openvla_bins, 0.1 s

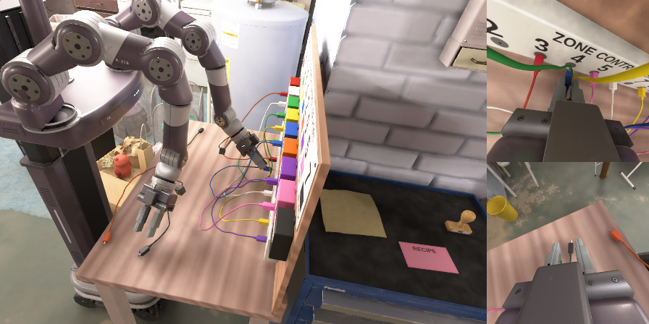R -277 192 811, -36 93 -6, -91 -33 27, 30. L 71 9 1077, 61 76 22, -14 38 -91, 13. Base. Camera 769, 8 -77 -63

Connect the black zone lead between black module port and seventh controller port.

128 128 128 128 128 128 82 125 128 128 128 128 128 1 128 128 128
